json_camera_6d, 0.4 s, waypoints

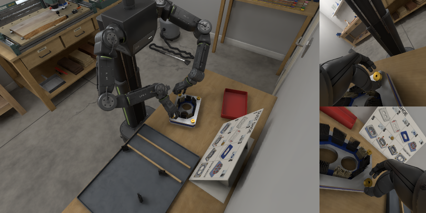R 79 51 1191, 5 63 78, 73 50 -45, 34, tips 13 16 104, 20 63 105, 5 62 105, -8 33 55, -18 33 50. L 136 -92 1304, 5 63 77, 99 7 -12, 34, tips 13 -16 104, 20 -62 105, 5 -62 105, -8 -34 56, -18 -33 50. Base. Camera 1873, -5 -63 -78
{"right": {"position": [0.079, 0.051, 1.191], "rotation": [0.677, -0.592, 0.437, 0.734, 0.505, -0.454], "gripper": 0.034, "thumb": [0.013, 0.016, 0.104], "index": [0.020, 0.063, 0.105], "middle": [0.005, 0.062, 0.105], "ring": [-0.008, 0.033, 0.055], "little": [-0.018, 0.033, 0.050]}, "left": {"position": [0.136, -0.092, 1.304], "rotation": [0.129, -0.773, 0.621, 0.990, 0.068, -0.122], "gripper": 0.034, "thumb": [0.013, -0.016, 0.104], "index": [0.020, -0.062, 0.105], "middle": [0.005, -0.062, 0.105], "ring": [-0.008, -0.034, 0.056], "little": [-0.018, -0.033, 0.050]}, "base": [0.000, 0.000, 0.000]}

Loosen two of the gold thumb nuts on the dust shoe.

{"right": {"position": [0.079, 0.058, 1.199], "rotation": [0.678, -0.592, 0.436, 0.734, 0.504, -0.456], "gripper": 0.023, "thumb": [0.013, 0.021, 0.104], "index": [0.020, 0.058, 0.105], "middle": [0.005, 0.057, 0.105], "ring": [-0.008, 0.033, 0.055], "little": [-0.018, 0.033, 0.049]}, "left": {"position": [0.136, -0.085, 1.312], "rotation": [0.130, -0.772, 0.622, 0.990, 0.067, -0.124], "gripper": 0.024, "thumb": [0.013, -0.021, 0.104], "index": [0.020, -0.058, 0.105], "middle": [0.005, -0.057, 0.105], "ring": [-0.008, -0.034, 0.056], "little": [-0.018, -0.033, 0.051]}, "base": [0.000, 0.000, 0.000]}
